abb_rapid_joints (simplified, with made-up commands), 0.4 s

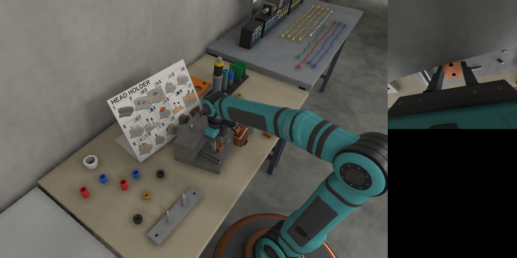R joints -17 -11 124 -2 72 164, 479 121 52, -8 -6 -99, 56 -83 1, 41. Base. Camera -211 488 949, 65 -24 -72, -35 -94 1
MoveAbsJ [-17.2,-10.8,124.3,-2.2,71.8,164.3], v10, fine, tool0;
g_MoveTo 41.0;
Set_base [0.0,0.0,0.0];

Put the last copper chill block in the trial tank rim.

MoveAbsJ [-17.2,-10.9,123.7,-2.2,72.6,164.2], v10, fine, tool0;
g_MoveTo 54.6;
Set_base [0.0,0.3,0.0];
